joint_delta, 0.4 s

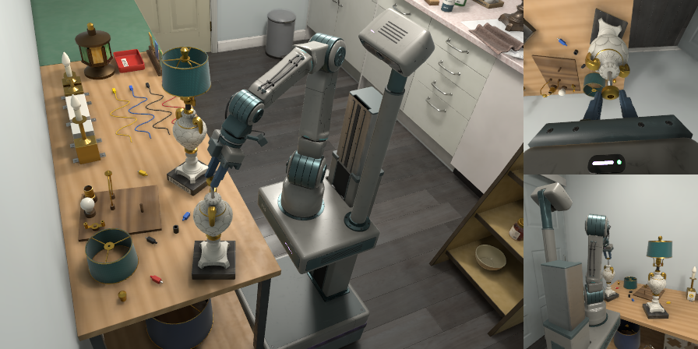R joints -46 -19 -21 117 -19 59 -150, 414 84 370, 42 1 -91, -2 100 0, 30. Torso joints 450. Base. Camera 708 940 1204, -34 -66 -67, -91 41 5

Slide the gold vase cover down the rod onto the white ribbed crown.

R502503498524498476505470 B500500500
